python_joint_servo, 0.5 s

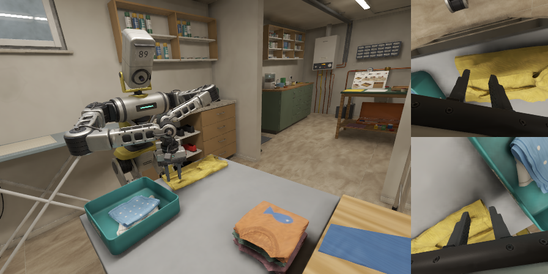R joints 80 31 -85 96 84 -91 -89, 444 -104 66, -5 2 -100, -45 -89 1, 35. L joints 99 8 -108 111 84 -70 77, 337 -42 64, 13 -6 -99, 45 89 0, 35. Torso joints 336. Base. Camera 1044 -481 460, -69 66 -31, 71 70 -7
right.servo_j([1.399, 0.546, -1.491, 1.677, 1.474, -1.581, -1.546])
right.gripper.move(0.035)
left.servo_j([1.728, 0.134, -1.877, 1.934, 1.471, -1.219, 1.348])
left.gripper.move(0.035)
torso.move(0.336)
base.move(0.000, 0.000, 0.000)

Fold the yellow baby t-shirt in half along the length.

right.servo_j([1.379, 0.537, -1.507, 1.685, 1.469, -1.571, -1.830])
right.gripper.move(0.038)
left.servo_j([1.715, -0.015, -1.885, 1.877, 1.437, -1.255, 1.750])
left.gripper.move(0.038)
